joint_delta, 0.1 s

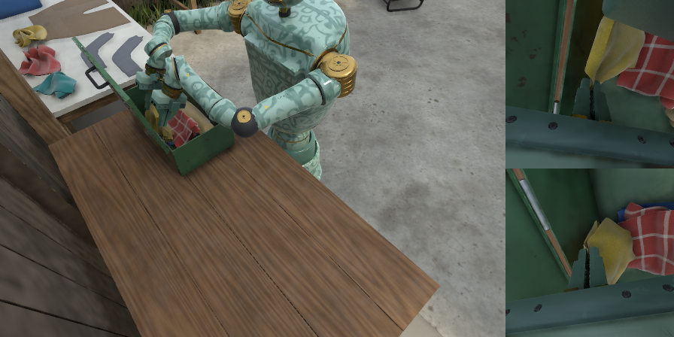R joints 84 54 -70 118 -150 98 121, 553 -229 150, 50 7 -87, -87 2 -50, 3. L joints 87 -9 -74 78 82 -119 30, 552 -119 147, 50 -4 -87, -87 -5 -50, 3. Torso joints 256. Base. Camera 730 670 863, -35 -48 -81, -79 61 -2

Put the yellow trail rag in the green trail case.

R490512496529500512511497 L491503493525530476532497 B500500500
